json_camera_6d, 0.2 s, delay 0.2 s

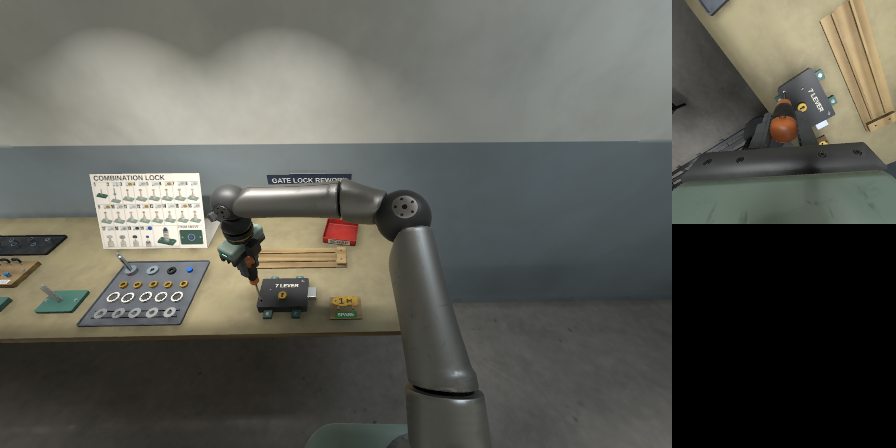R -237 119 689, -4 75 66, 45 -58 68, 31. Camera 751, 0 -76 -65
{"arm": {"position": [-0.237, 0.119, 0.689], "rotation": [-0.893, -0.323, 0.313, 0.448, -0.582, 0.678], "gripper": 0.031}}

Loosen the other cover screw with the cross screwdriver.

{"arm": {"position": [-0.236, 0.114, 0.685], "rotation": [-0.865, -0.363, 0.346, 0.500, -0.560, 0.661], "gripper": 0.023}}
